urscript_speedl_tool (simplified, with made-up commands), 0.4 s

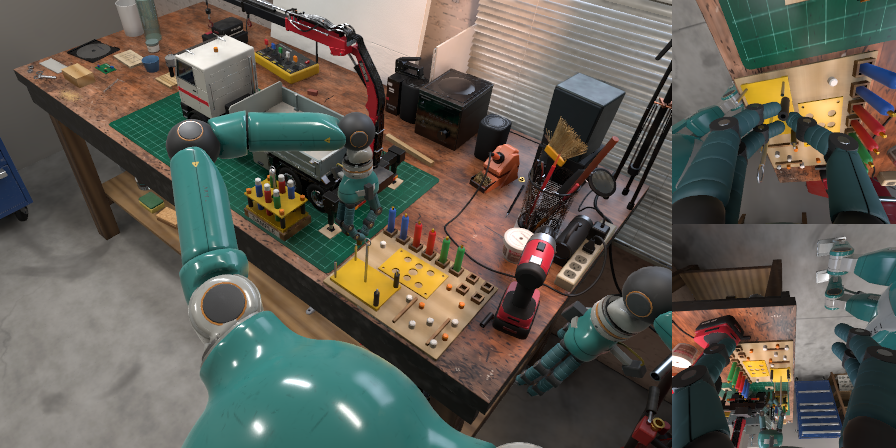R 341 746 478, -25 94 22, -67 0 -74, 110, tips 0 -64 146, 12 63 147, -12 63 147. L 54 802 824, 6 99 -14, 83 2 56, 2, tips 0 11 145, 12 -11 147, -12 -6 146. Base. Camera 1735, 0 69 73, 100 0 0

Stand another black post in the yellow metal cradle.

right: speedl(in_tool([0.000, 0.000, 0.000, 0.00, 0.00, 0.00]), a=5)
right: rq_move(33)
right: set_thumb([0.000, 0.000, 0.000])
right: set_index([0.000, 0.000, 0.000])
right: set_middle([0.000, 0.000, 0.000])
left: speedl(in_tool([0.010, -0.006, 0.010, 0.10, 0.13, -0.02]), a=5)
left: rq_move(255)
left: set_thumb([0.000, 0.000, 0.000])
left: set_index([0.000, 0.000, 0.000])
left: set_middle([0.000, 0.000, 0.000])
set_base([0.000, 0.000, 0.000])
